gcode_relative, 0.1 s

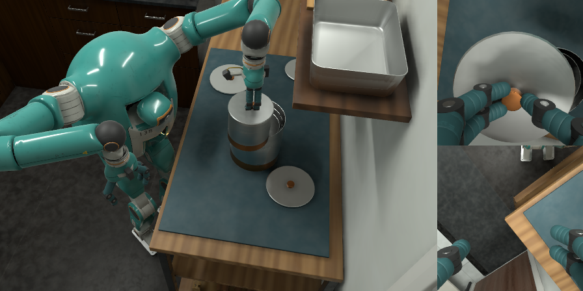R 353 -258 1111, 0 0 -100, 0 100 0, 82, tips 0 -50 146, 12 49 147, -12 49 147. L 443 146 1216, 3 -1 -100, -74 67 -3, 11, tips 0 19 144, 12 -8 146, -12 -10 146. Base. Camera 928 -499 2051, -42 44 -79, 72 69 0

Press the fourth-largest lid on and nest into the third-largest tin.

T1 G91 G1 X0.0 Y0.0 Z0.0 A0.0 B0.0 C0.0 S82.8
T2 G91 G1 X-5.4 Y14.0 Z-0.7 A0.0 B0.0 C0.0 S0.0
